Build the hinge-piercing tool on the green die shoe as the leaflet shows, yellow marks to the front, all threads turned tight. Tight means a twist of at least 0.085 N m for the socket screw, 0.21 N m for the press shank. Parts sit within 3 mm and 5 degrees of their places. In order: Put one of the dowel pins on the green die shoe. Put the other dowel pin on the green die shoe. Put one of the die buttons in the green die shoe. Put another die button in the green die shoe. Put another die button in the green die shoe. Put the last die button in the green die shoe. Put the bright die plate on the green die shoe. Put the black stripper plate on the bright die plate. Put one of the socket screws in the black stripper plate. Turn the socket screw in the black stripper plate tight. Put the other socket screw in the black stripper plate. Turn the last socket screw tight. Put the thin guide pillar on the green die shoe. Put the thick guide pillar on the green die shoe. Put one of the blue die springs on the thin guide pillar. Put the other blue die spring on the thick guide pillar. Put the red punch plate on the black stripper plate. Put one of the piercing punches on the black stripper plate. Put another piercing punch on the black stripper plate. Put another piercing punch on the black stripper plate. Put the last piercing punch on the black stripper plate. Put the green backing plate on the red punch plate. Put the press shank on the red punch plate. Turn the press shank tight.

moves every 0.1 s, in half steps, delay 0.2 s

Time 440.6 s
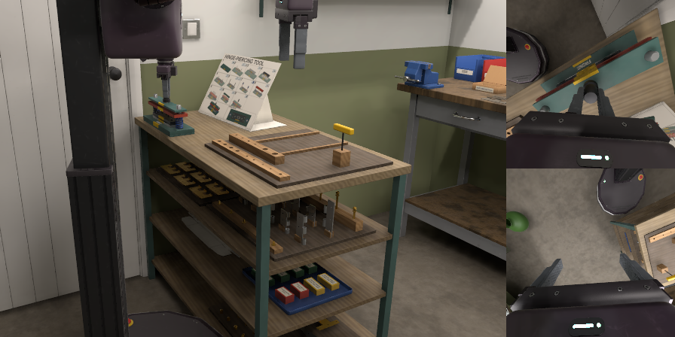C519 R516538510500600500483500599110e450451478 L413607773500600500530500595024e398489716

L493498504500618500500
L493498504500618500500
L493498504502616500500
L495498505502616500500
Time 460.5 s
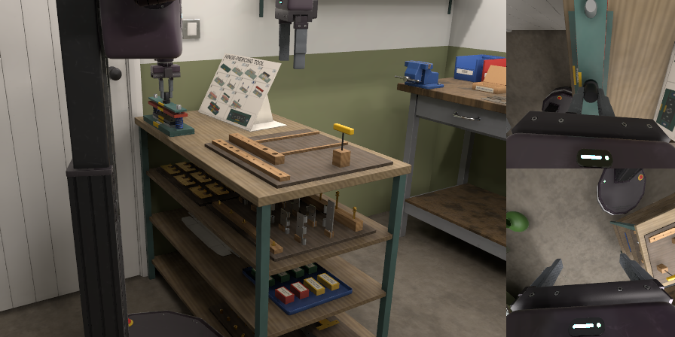C519 R516538510500600500483500599110e450451478 L412608772500600499597500523024e402486717

L495498507502608500500
L495498507502608500500
L497498505502608500500
L497498505502610500500
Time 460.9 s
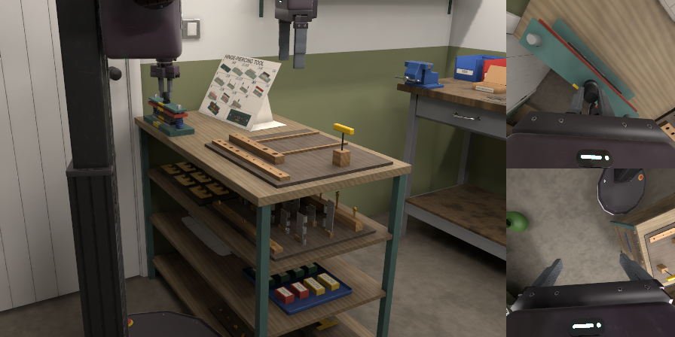C519 R516538511500600500483500599110e450451478 L412608773500600499584500445024e405484718

L497498503502604498500
L494498501500564498500
L494498501500522500500
hold
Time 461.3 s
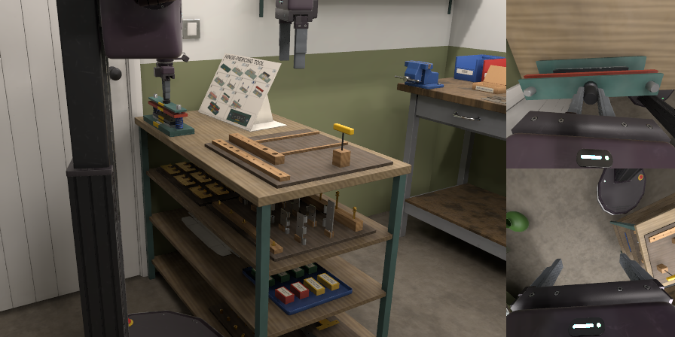C519 R516538511500600500483500599110e450451478 L412608773500600500531500405025e409482718

hold
L496498501500502500520
hold
hold
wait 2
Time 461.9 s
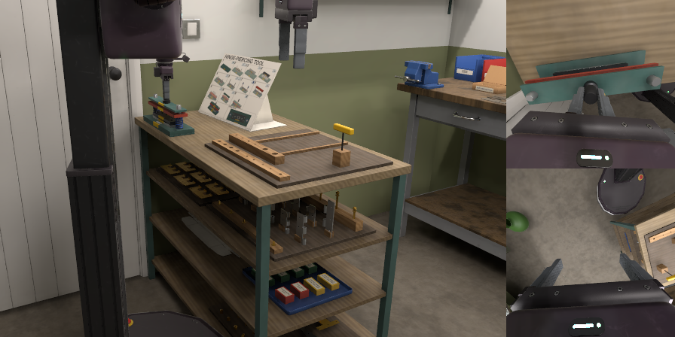C519 R516538511500600500483500599110e450451478 L412608773500600500529500404024e409482718

hold
L500496498
L500482498
L500464498
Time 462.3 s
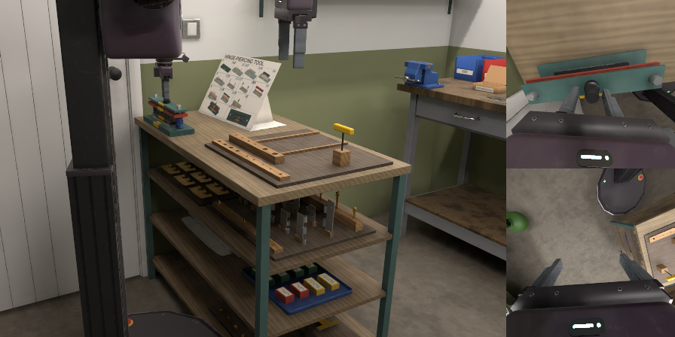C519 R516538511500600500483500599110e450451478 L412608774500600500529500404044e409482718

L495450497
L486444491500500500536e484460483
L469444480
L451450472
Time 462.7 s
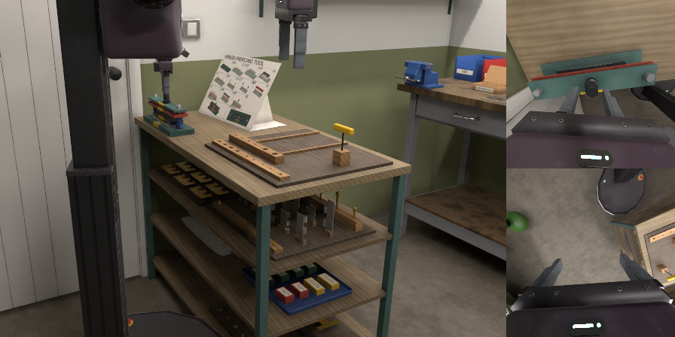C519 R516538511500600500483500599110e450451478 L411600773500600500529500404044e407475716

L441456468
L448464469
L462474476
L474484483
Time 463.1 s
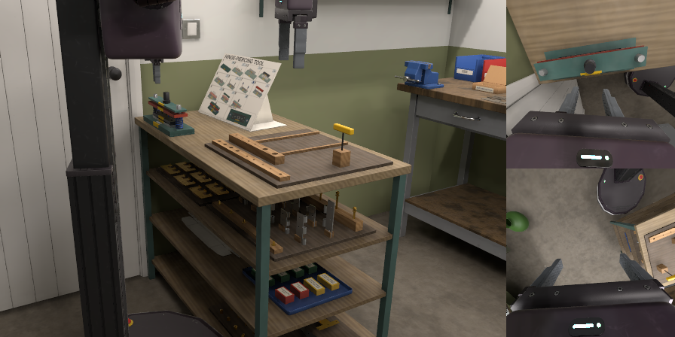C519 R516538511500600500483500599110e450451478 L401590768500600500529500404058e402465710

L488492491
L495496495
L498498498
hold
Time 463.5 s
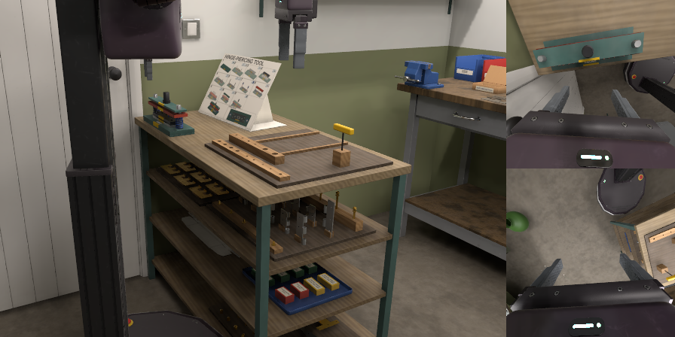C519 R516538511500600500483500599110e450451478 L397587765500600500528500404080e401462708

hold
hold
hold
hold
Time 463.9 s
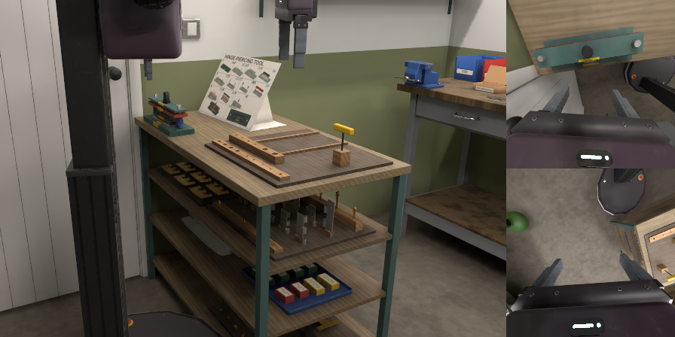C519 R516538511500600500483500599110e450451478 L396587765500600500529500404080e401462708

hold
hold
hold
hold
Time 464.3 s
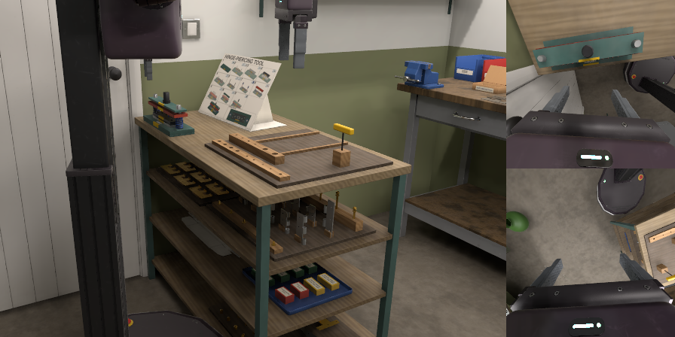C519 R516538511500600500483500599110e450451478 L397587765500600500529500404080e401462708

hold
hold
hold
hold
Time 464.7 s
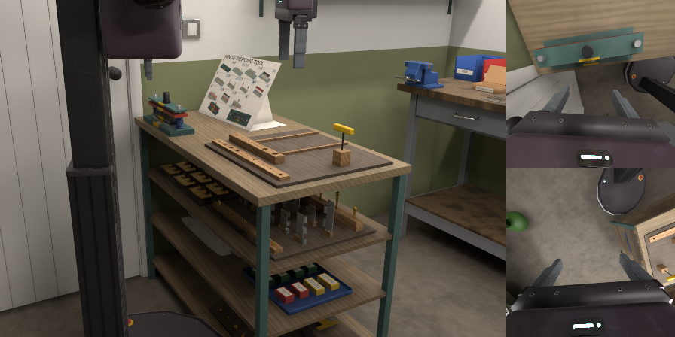C519 R516538511500600500483500599110e450451478 L397587765500600500529500404080e401462708

done
